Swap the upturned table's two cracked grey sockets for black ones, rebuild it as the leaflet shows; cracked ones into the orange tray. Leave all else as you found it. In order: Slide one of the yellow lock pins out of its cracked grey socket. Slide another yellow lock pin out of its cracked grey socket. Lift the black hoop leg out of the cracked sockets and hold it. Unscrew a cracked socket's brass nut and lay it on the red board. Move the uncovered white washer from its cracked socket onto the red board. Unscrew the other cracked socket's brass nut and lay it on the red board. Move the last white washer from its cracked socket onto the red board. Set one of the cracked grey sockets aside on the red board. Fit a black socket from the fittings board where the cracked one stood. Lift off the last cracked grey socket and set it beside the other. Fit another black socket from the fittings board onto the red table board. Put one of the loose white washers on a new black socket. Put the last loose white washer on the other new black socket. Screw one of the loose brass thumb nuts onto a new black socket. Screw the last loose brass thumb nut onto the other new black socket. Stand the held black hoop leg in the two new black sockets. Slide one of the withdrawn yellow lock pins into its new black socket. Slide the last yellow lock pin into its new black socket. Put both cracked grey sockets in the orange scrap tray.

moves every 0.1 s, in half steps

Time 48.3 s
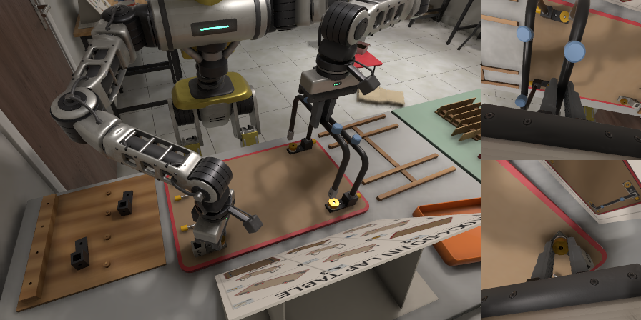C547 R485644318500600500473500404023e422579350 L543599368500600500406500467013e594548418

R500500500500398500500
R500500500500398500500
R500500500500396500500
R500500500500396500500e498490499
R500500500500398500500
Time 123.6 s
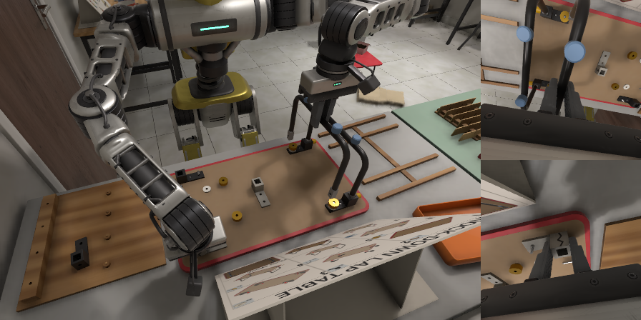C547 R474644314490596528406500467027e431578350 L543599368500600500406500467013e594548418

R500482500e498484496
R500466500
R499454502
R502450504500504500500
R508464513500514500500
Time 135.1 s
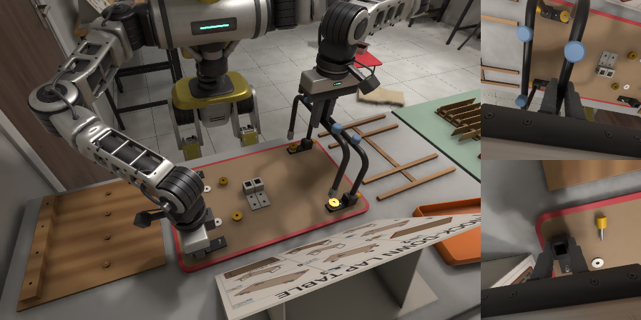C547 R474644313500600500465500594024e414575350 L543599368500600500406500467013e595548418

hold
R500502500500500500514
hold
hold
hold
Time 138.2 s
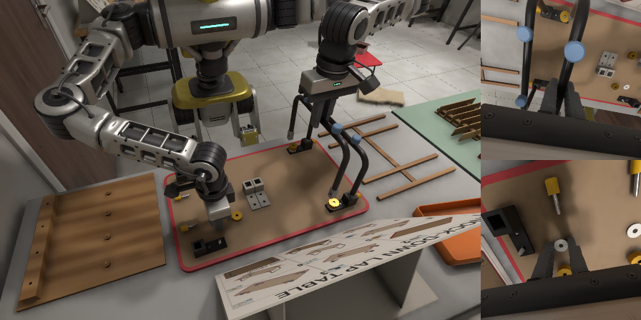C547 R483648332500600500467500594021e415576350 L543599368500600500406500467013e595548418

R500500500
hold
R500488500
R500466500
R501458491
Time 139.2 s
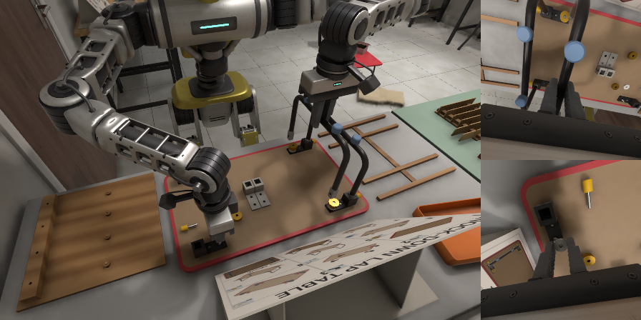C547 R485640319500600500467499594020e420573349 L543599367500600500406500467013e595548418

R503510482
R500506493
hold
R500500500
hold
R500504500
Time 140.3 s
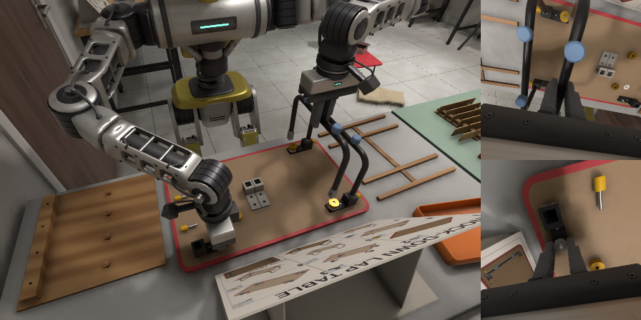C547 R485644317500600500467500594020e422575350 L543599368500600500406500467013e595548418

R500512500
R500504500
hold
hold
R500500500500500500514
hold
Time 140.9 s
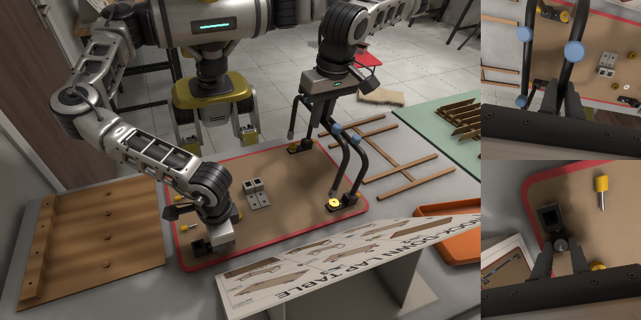C547 R485646317500600500467500594035e423576350 L543599368500600500406500467013e595548418

hold
hold
R500488500
R500466500
R498456503500492500500
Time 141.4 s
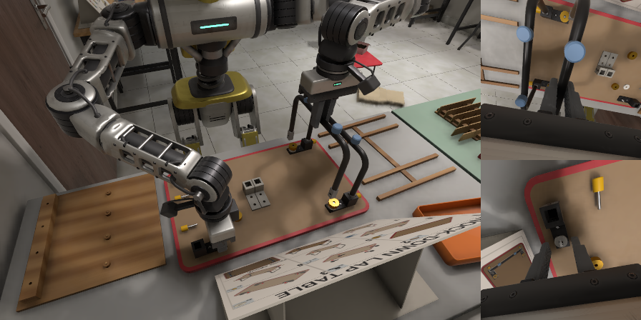C547 R485641317500600500466500594034e422575350 L543599367500600500406500467013e595548418

R497462510500482500500
R495476516500464500500
R494490525500440500500e480488500
R490500535500422500500e477492501
R489500539500412500500e477492501
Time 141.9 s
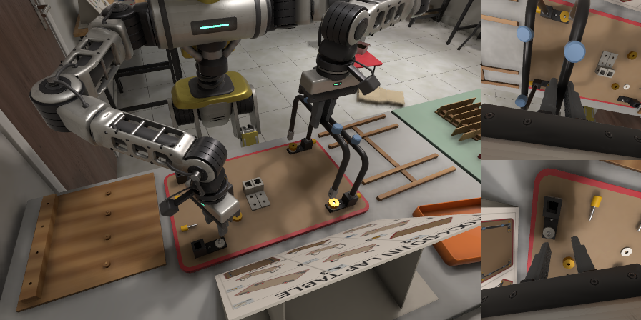C547 R483637324500600500424501565034e417571349 L543599368500600500406500467013e595548418

R488500541502408501500
R486500542502406501500
R486500542500406500500
R488500543500406500500
R489500542500406500500e483492503
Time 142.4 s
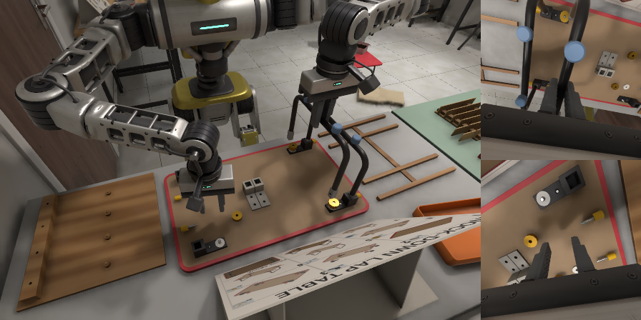C547 R480637336500600500402500481034e411571350 L543599367500600500406500467013e595548418

R488502541502406501500e483490503
R488500541502406501500e486492502
R489500542500406500500e486492502
R488500543500406500500
R488500543500406500500
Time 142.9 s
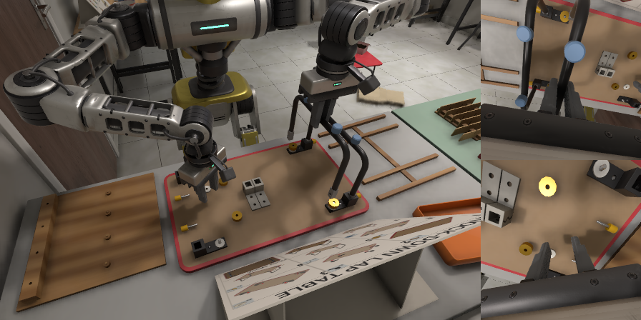C547 R477637346500600500446500416034e407568351 L543600368500600500406500467013e595548418

R488500541500408500500
R489500539500410500500
R488500536502418501500
R490502530502432501500e494492501
R495508521500454500500e500494500
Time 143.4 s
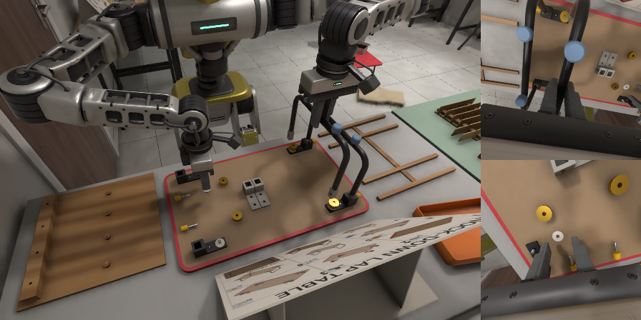C547 R474638357500600500526500403034e404568352 L543599367500600500406500467013e595548418

R497516510500476500500
R499516504500490500500
R499508502
hold
R500500500
hold
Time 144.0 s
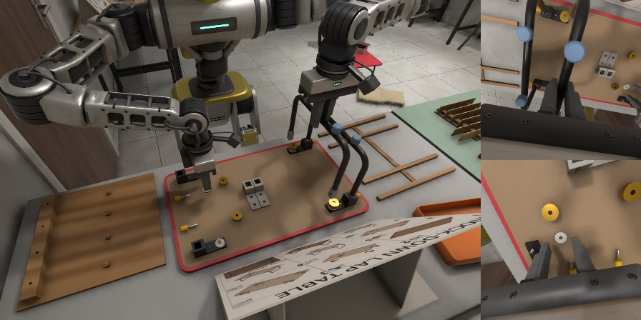C547 R474640358500600500533500406034e404568352 L543599368500600500406500467013e595548418

R500508500
R500524500
R500534500
R499532502
R500522500
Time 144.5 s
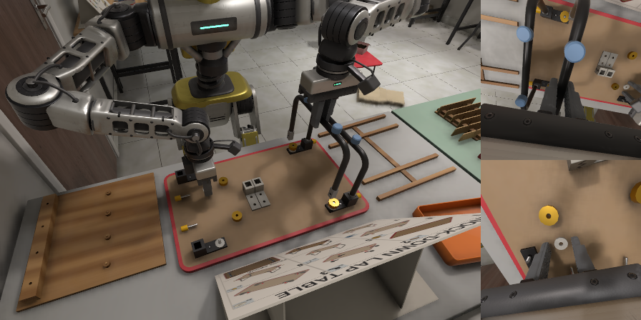C547 R474647358500600500533500405034e404572352 L543599367500600500406500467013e595548418

R500510500
hold
hold
R500500500500500500466
hold
hold
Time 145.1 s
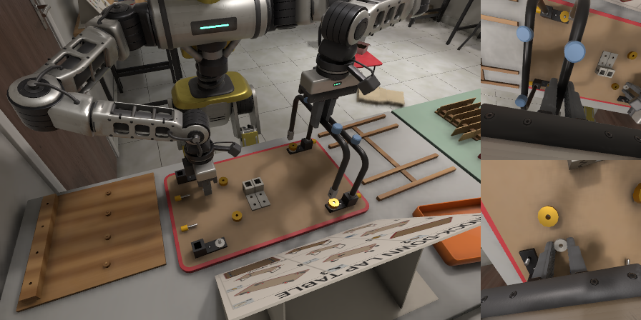C547 R474648358500600500533500405021e405572352 L543599368500600500406500467013e595548418

hold
R500496500
R499478502
R498460503
R492460514
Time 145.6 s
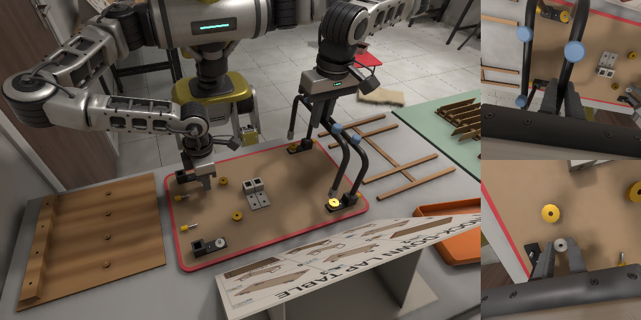C547 R473642358500600500533500406020e404570352 L543599368500600500406500467013e595548418

R484472528
R474486546
R468498554
R476506542e486500505
R487510525
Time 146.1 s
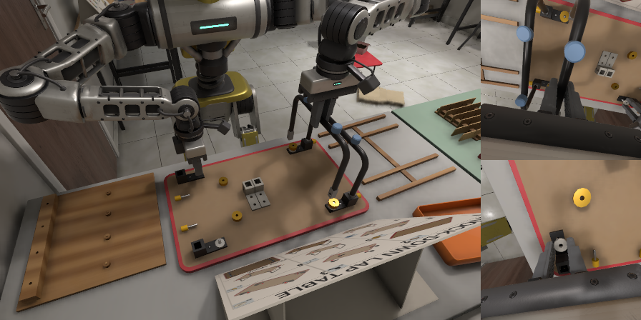C547 R467640369500600500533500405020e399569353 L543599368500600500406500467013e595548418

R495508511
hold
hold
R500506500
R500514500
R500518500
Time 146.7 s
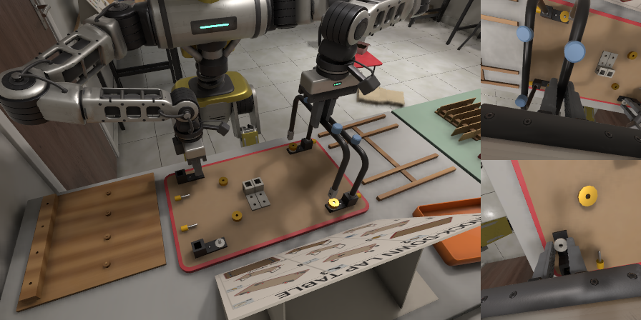C547 R467642370500600500533500405020e399570354 L543600368500600500406500467013e595548418

R500516500
R500516500
R500516500
hold
hold
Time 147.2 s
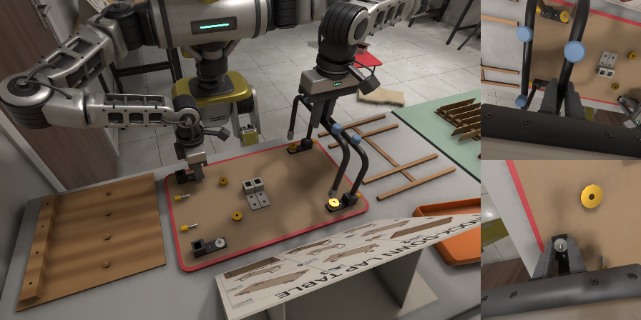C547 R467646370500600500533500406020e399572354 L543599367500600500406500467013e595548418

hold
R500500500500498500514
hold
hold
hold
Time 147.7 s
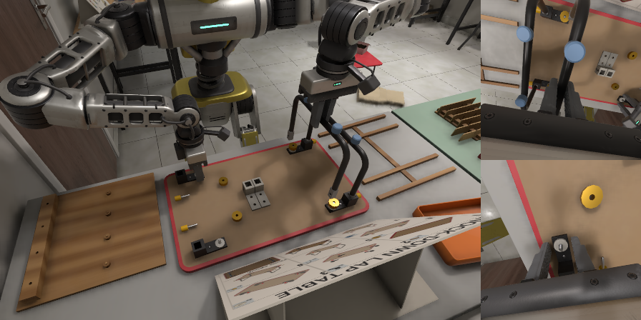C547 R467646370500600500534500406034e399572354 L543599368500600500406500467013e595548418

R500488500
R500466500
R504458498500496500500
R511464495500486500500
R524476491500470500500
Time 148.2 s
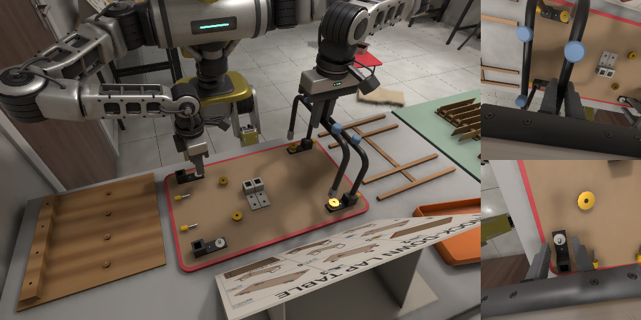C547 R468639370500600500538500408034e399568353 L543599368500600500406500467013e595548418

R539490484499452502500
R550498479500438500500
R555500479500430500500e552490486
R553500479500432500500e553490489
R545502483500444500500e545498493
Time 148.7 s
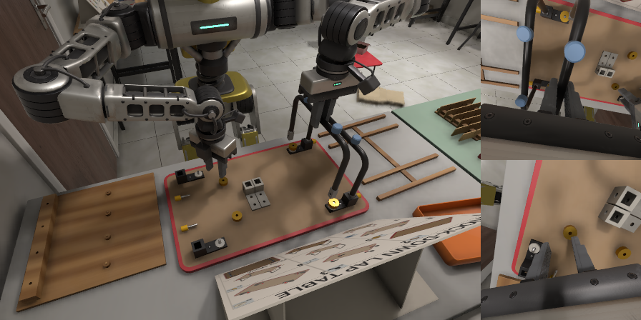C547 R482637364499600500584501446034e412566350 L543600368500600500406500467013e595548418

R531508488498462499500e532502496
R516516495498480499500
R505516496500492500500
R500510500
hold
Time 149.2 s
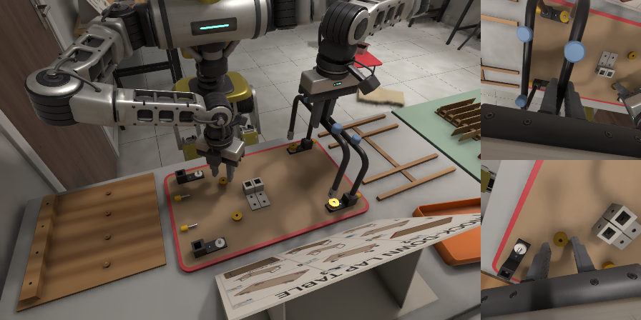C547 R485640363500600500591500459034e417567349 L543599367500600500406500467013e595548418

hold
hold
R500514500
R500526500
R500530500
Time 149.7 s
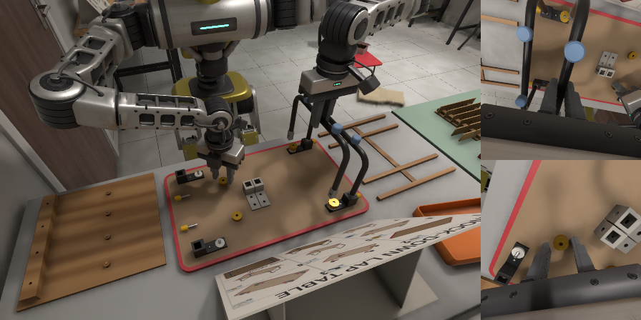C547 R485643363500600500591500459034e417569349 L543599368500600500406500467013e595548418

R500524500
R497514500
hold
R500500500
hold
R500500500500500500466
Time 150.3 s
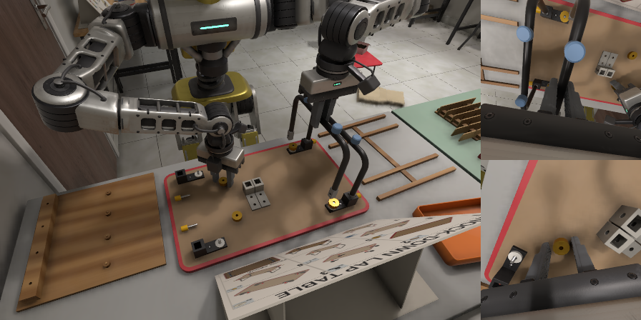C547 R485647363500600500591500459034e417571349 L543600368500600500406500467013e595548418

R500500500
hold
hold
R500496500
R500478500
R499462502500498500500
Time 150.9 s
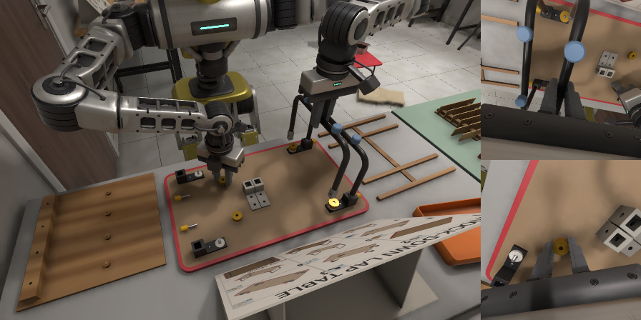C547 R485645363500600500591500459025e417570349 L543600367500600500406500467013e595548418

R493462502500490500500
R484472505500480500500
R470484510500464500500
R458494516500448500500
R449500519500436500500e457486508
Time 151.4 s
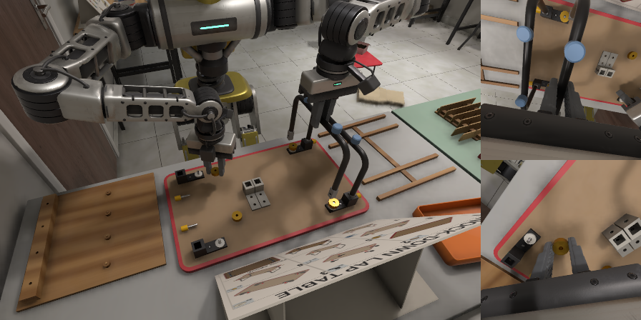C547 R480638365500600500598500479025e411566350 L543600367500600500406500467013e595548418

R445500521500432500500
R451500519500440500500
R462502514500452500500
R476506509502468501500
R486510505502482501500
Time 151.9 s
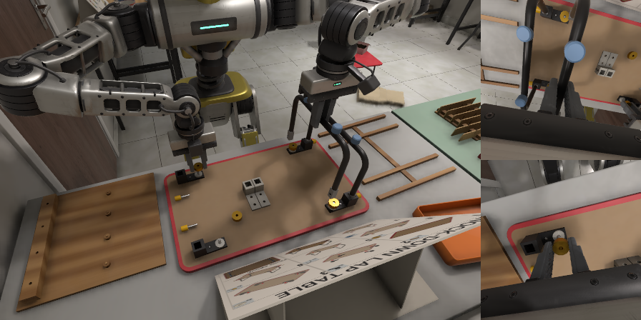C547 R467639370500600500594500534025e400564353 L543600368500600500406500467013e595548418

R495508504
R499502502500498500500
hold
hold
R500508500
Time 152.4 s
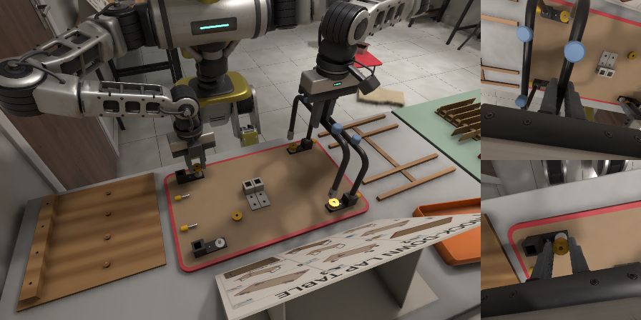C547 R467640370500600500593500537025e400564353 L543600368500600500406500467013e595548418

R500514500
R499516502
R500514500
R500508500
hold
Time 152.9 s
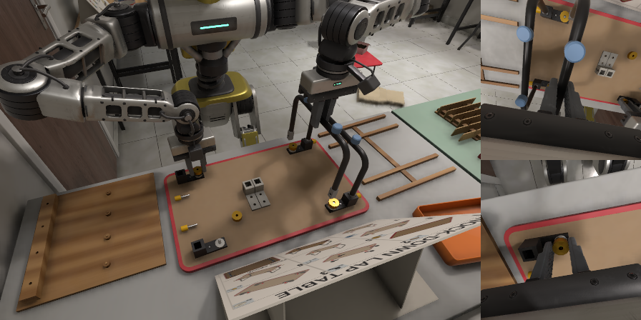C547 R467643370500600500593500537025e400566353 L543599368500600500406500467013e595548418

hold
R500502500500544500500
R500502500500588500500
R500502500500604500500e496512502
R500502500500606500500
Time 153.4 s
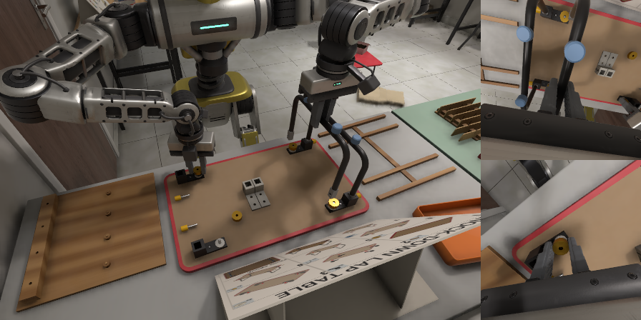C547 R467643370500600500599500487025e399568353 L543599367500600500405500467013e595548418

R500502500500606500500
R500502500500606500500
R500502500500606500500
R500502500500604500500e496512502
R500502500500604500500
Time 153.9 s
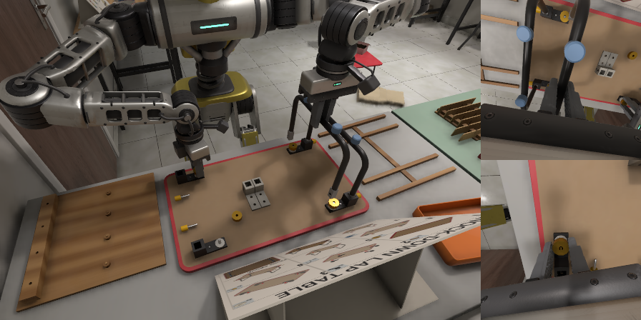C547 R467643370500600500543500410025e398573354 L543600368500600500406500467013e595548418

R500502500500606500500
R500502500500606500500
R500502500500604500500
R500502500500604500500e498512503
R500502500500606500500
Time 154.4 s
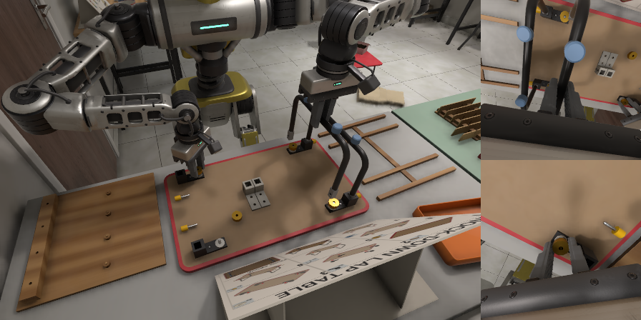C547 R467643370500600500448500415025e397577355 L543599367500600500406500467013e595548418

R500502500500606500500
R500502500500604500500
R500502500500604500500
R500502500500606500500e496514505
R500502500500606500500
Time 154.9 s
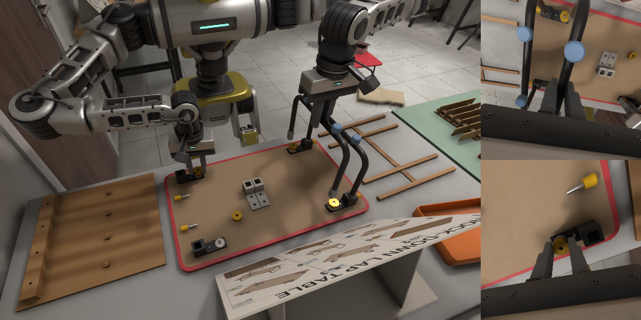C547 R467643370500600500400500497025e396582357 L543599368500600500406500467013e595548418

R500502500500604500500
R500502500500604500500
R500502500500598500500e496514505
R500502500500562500500
R500502500500522500500
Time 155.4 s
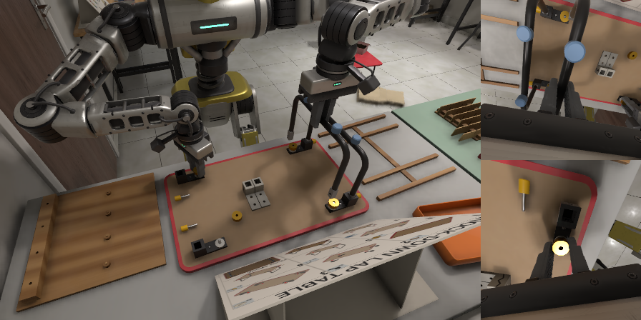C547 R467643370500600500430500572025e396586358 L543600368500600500406500467013e595548418

hold
hold
R500502500500498500510
R500502500500498500508
hold
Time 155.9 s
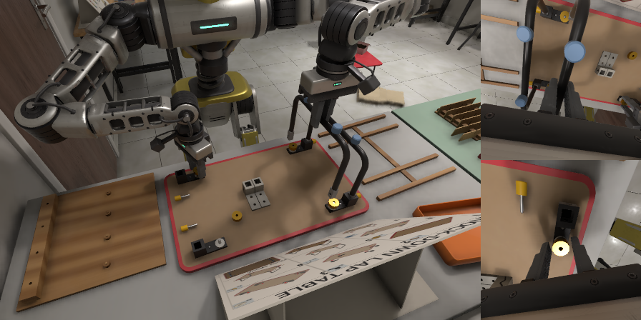C547 R467644370500600500433500575033e396586358 L543600367500600500406500467013e595548418

hold
R500500500500476500500
R500500500500430500500
R500498500500400500500
R500500500500390500500
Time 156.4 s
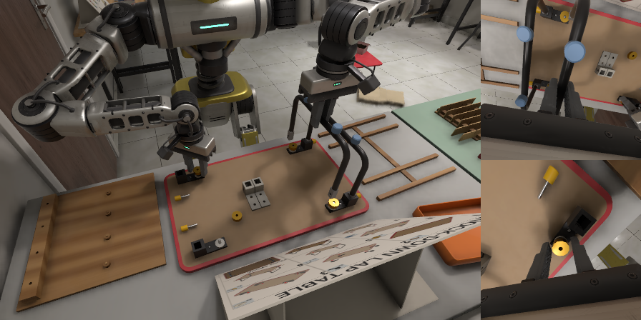C547 R467644370500600500404500529033e396584358 L543599367500600500406500467013e595548418

R500500500500390500500e503478492
R500500500500390500500
R500498500500388500500
R500500500500388500500
R500500500502390501500e503478492
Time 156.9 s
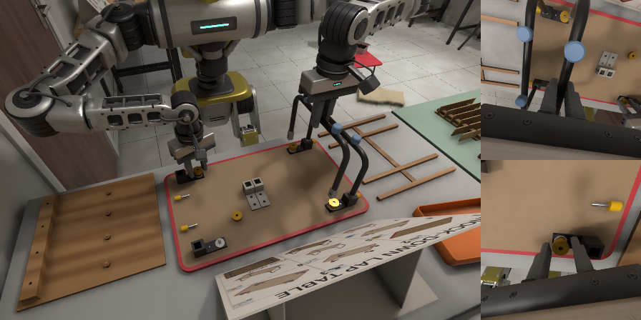C547 R467644370500600500428500431033e396580356 L543599368500600500406500467013e595548418

R500500500500390500500
R500500500500390500500
R500500500500390500500
R500498500500390500500e506480495
R500500500500390500500
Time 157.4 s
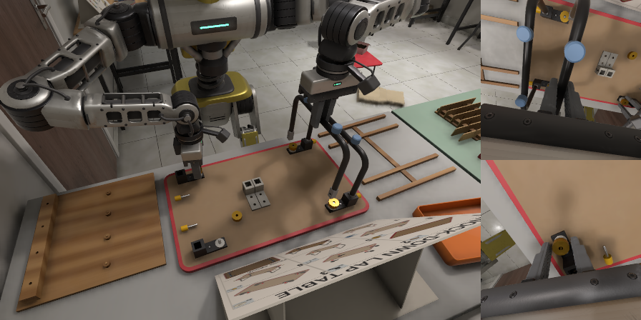C547 R467643370500600500523500403033e398574354 L543600368500600500406500467013e595548418

R500500500500388500500
R500500500500388500500e508482496
R500498500500390500500
R500498500500390500500
R500500500500390500500e508480496
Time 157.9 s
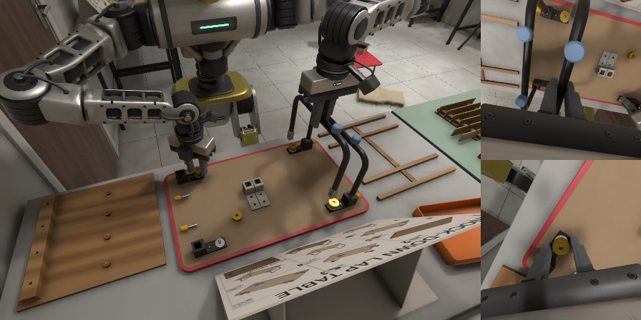C547 R467643370500600500596500471033e399570353 L543599367500600500406500467013e595548418

R500500500500390500500
R500500500500390500500
R500500500500388500500
R500500500500388500500
R500500500500390500500e508480496
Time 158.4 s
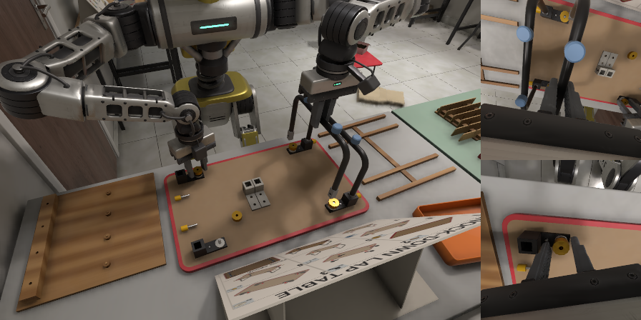C547 R467643370500600500579500561033e401565352 L543600368500600500406500467013e595548418

R500500500501390498500
R500498500501390498500
R500500500500414500500
R500500500500458500500
hold
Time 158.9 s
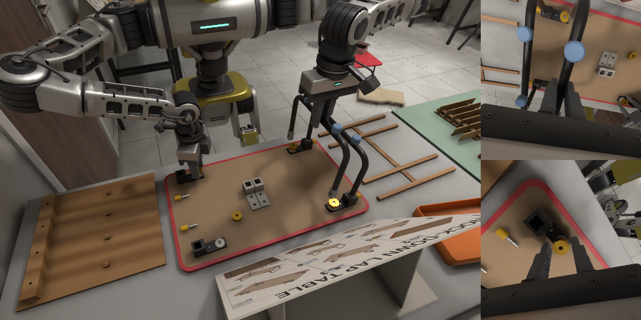C547 R467643370500600500511500599033e402562352 L543600368500600500406500467013e595548418

hold
R500500500500500500467
hold
hold
hold
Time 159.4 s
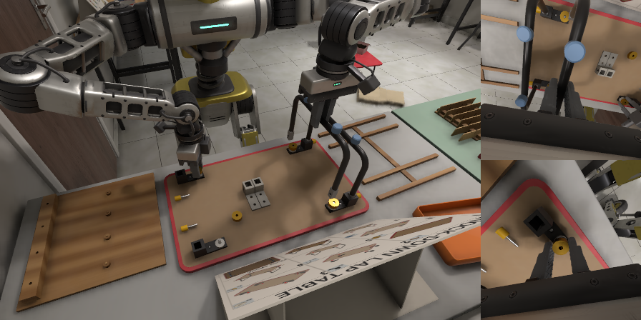C547 R467643370500600500510500599025e402562352 L543599368500600500406500467013e595548418

R500500500500508500500
R500500500500544500500
R500500500500582500500e499510502
R500500500500600500500
R500500500500602500500
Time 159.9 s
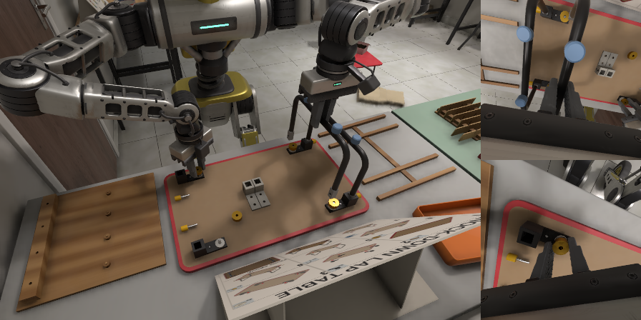C547 R467643370500600500566500575025e401564352 L543600368500600500406500467013e595548418

R500500500500602500500
R500500500500602500500e499510502
R500500500500604500500
R500500500500604500500
R500500500500602500500
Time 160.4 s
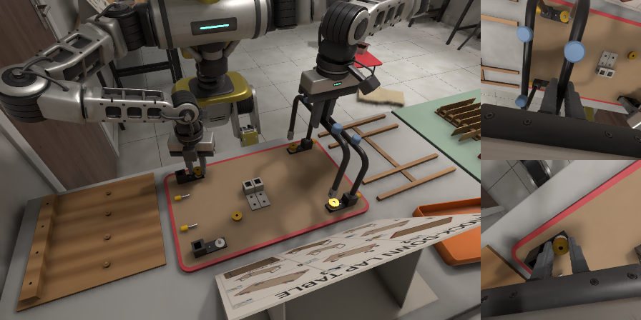C547 R467643370500600500600500498025e399568353 L543599367500600500406500467013e595548418

R500500500500602500500
R500500500502604501500e496512502
R500500500502604501500
R500500500500602500500
R500500500500602500500
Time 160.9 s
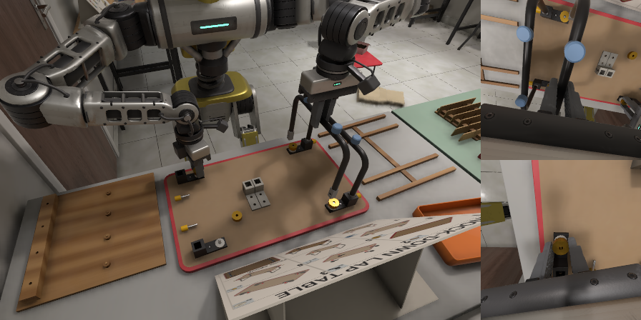C547 R467643370500600500546500411025e398572354 L543600367500600500405500467013e595548418

R500500500500602500500
R500500500500604500500e499508502
R500500500500604500500
R500500500500602500500
R500500500500602500500
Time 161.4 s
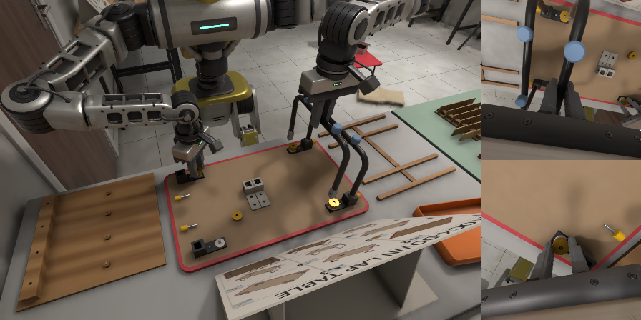C547 R467643370500600500462500408025e397576355 L543600368500600500406500467013e595548418

R500500500500604500500
R500500500500604500500
R500500500500602500500e495512504
R500500500500602500500
R500500500500602500500
